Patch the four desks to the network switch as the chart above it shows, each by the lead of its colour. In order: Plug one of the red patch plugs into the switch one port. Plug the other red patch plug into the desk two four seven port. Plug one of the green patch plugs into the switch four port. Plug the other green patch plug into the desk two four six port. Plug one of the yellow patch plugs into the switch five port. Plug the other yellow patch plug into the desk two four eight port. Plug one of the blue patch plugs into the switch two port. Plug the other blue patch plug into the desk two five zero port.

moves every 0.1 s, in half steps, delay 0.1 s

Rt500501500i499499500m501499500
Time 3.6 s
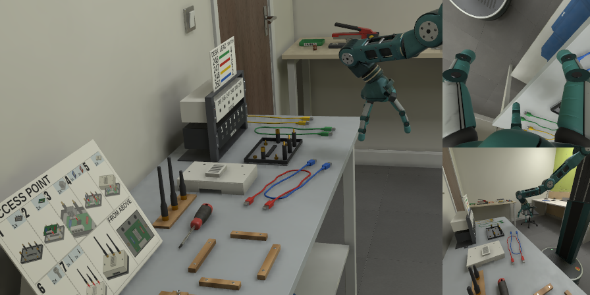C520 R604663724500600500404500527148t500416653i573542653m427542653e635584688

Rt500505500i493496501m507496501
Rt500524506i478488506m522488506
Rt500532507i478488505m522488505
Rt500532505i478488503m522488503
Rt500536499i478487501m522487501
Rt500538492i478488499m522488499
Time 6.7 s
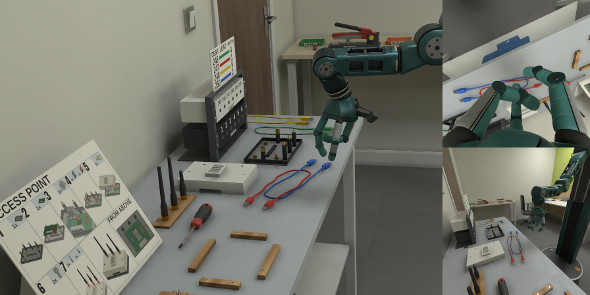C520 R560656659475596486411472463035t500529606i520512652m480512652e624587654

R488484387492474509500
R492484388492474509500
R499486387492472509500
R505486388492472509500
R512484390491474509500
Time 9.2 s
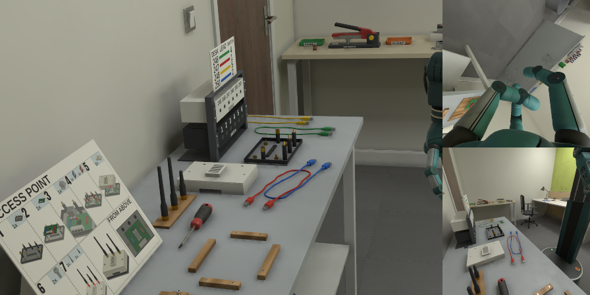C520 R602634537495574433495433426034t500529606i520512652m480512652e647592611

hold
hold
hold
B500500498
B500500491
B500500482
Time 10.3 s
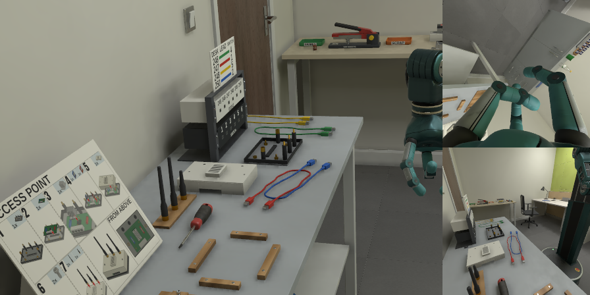C520 R591634549488574434487433427035t500530606i520512652m480512652e643592617

R499500502 B500500436
B500500431
B500500427
B500500424
B500500421
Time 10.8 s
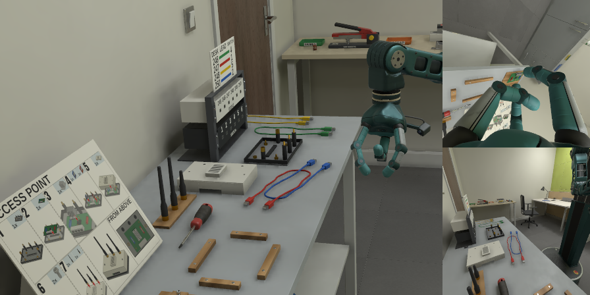C520 R571634579472574439469433432035t500529606i520512652m480512652e639592632

B500500419
B500500419
B500500420
B500500421
B500500423
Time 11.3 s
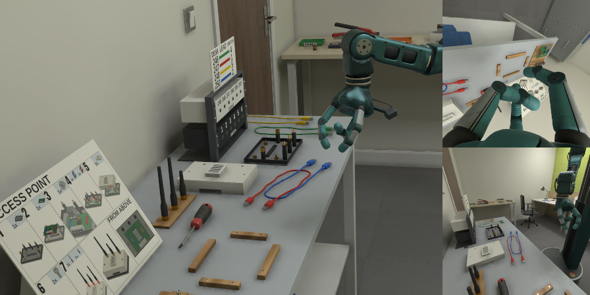C520 R557634620455574450450433445034t500529606i520512652m480512652e638592650

B500500426
B500500431
B500500436
B500500443
B500500450
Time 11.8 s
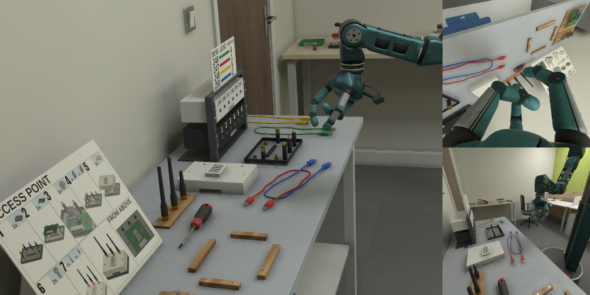C520 R557634663443574465436433462035t500530606i520512652m480512652e643592669

B500500457
R499500497 B500500465
B500500473
B500500482
R499500497 B500500491
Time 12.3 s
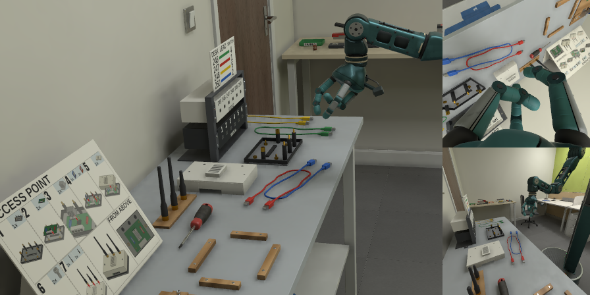C520 R561634681439574473432433470035t500530606i520512652m480512652e647592675

B503500501
B510500509
B519500519
B529501527
B538501535
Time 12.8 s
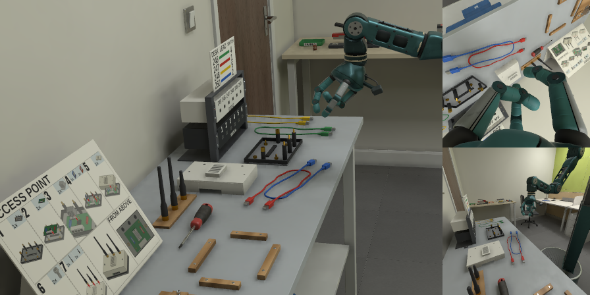C520 R559634683439574473432433469034t500529606i520512652m480512652e645592679

R497502505 B546502541
B553502548
B559503553
B563503556
B566504559
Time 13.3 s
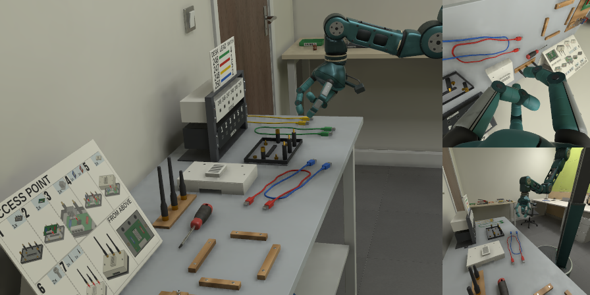C520 R548634685444574463438433459035t500530606i520512652m480512652e633592694

B567504560
B567504560
B567504559
B564504557
B560503553
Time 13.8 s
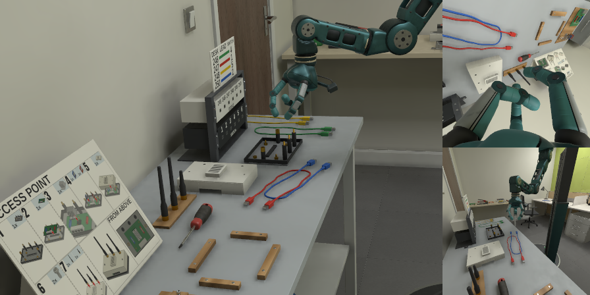C520 R531634684454574451449433446035t500530606i520512652m480512652e612592713

B554503547
B549502543
B541502536
B532502528
B523501520
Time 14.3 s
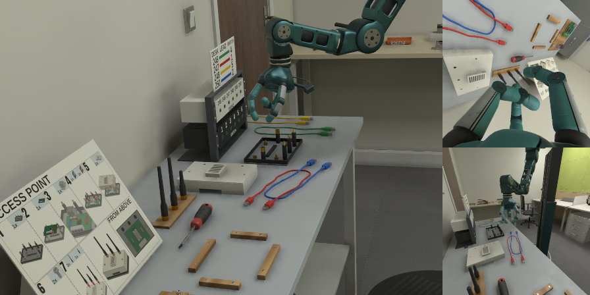C520 R518634681464574444460433438035t500529606i520512652m480512652e593592724

R504498497 B513501510
R504498500
hold
hold
hold
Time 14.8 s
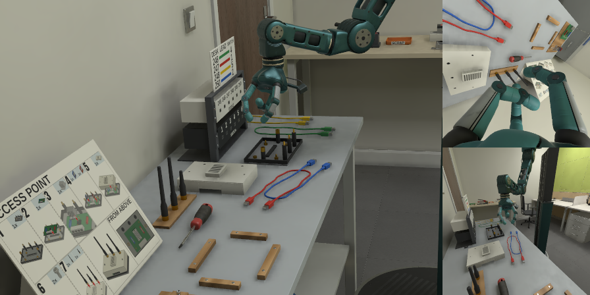C520 R515634681466574443462433436034t500529606i520512652m480512652e589592726

hold
hold
hold
hold
hold
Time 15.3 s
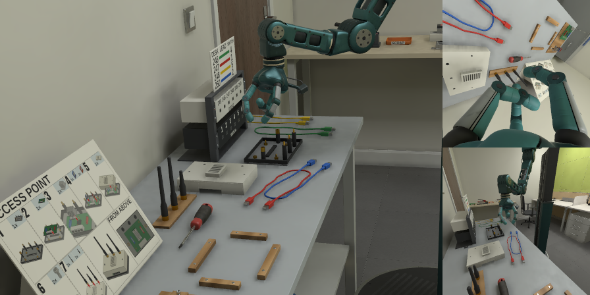C520 R516634680466574442462433436035t500530606i520512652m480512652e589592726

hold
R500502500 B500500500
R499510502e500510500
R500522500e500522500
R500534500e500534500
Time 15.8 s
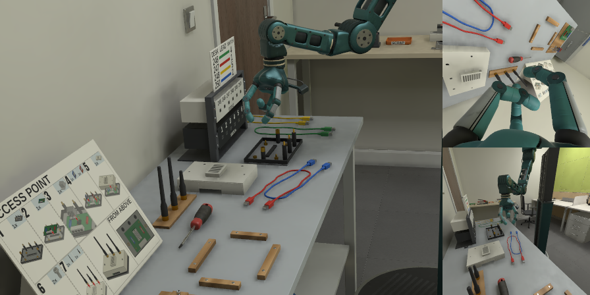C520 R516635680466574442462433436035t500530606i520512652m480512652e589593726

R500544500e500540500
R500550500e502542501
R500546500e502542501
R500542500e500542500
R500540500e500542500
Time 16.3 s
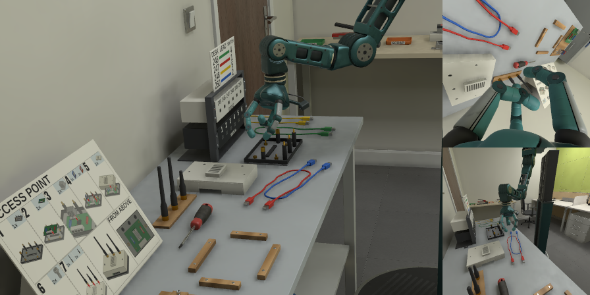C520 R516647680466574442462433436034t500529607i520512652m480512652e589604726

R500540500e500542500
R500538500e500542500
R500540500e500542500
R500542500e500542500
R500542500e500542500
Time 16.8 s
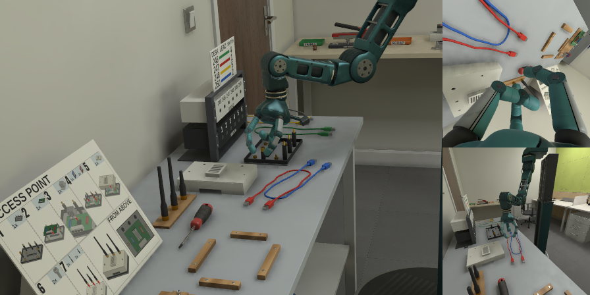C520 R516659680466574442462433436035t500530606i520512652m480512652e589615726

R500540500e500542500
R500538500e500542500
R500528500e498540499
R500516500e498526499
hold
